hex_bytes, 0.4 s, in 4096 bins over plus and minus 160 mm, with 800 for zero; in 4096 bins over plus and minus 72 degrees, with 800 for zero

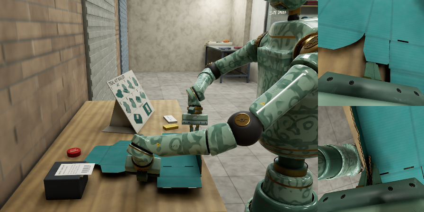R 153 483 1120, -4 94 -34, -100 -2 7, 8. L -53 508 855, -2 82 57, 100 7 -6, 0. Base. Camera 525, 0 27 96, 100 0 0

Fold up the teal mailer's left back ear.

8038048767F77787FCF58A777DE7EC800800800FFE800800800
